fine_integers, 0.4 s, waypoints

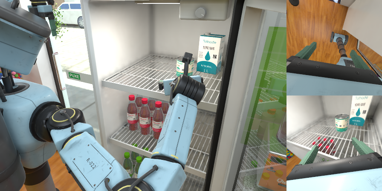R 353 -445 1493, 87 42 -27, 46 -88 12, 110. L 360 239 1619, 0 0 -100, 0 -100 0, 110. Camera -285 -662 1774, 78 44 -45, 48 -87 -2
35276,-44477,149286,-22657,-6719,-17599,11000,36030,23876,161948,-31415,1,-1,11000

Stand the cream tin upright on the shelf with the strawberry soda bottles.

44604,-42387,147530,-27082,-3007,-13958,11000,36056,23875,161946,-31416,1,1,11000
